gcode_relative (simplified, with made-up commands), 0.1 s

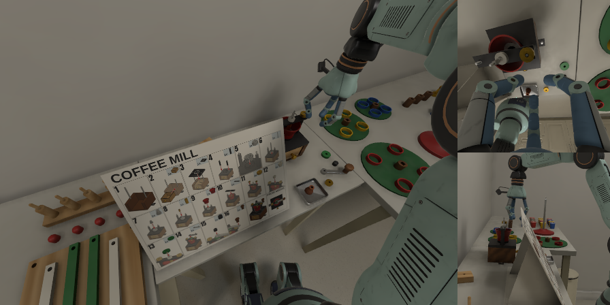R 473 -77 196, -4 9 -99, -31 -95 -8, 39, tips 0 -27 147, 23 14 147, -24 14 147. Camera 51 209 557, 61 0 -79, -1 -100 0

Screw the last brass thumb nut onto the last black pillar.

G91 G1 X-15.0 Y-7.4 Z-9.5 A-0.1 B-1.0 C10.8 S38.3
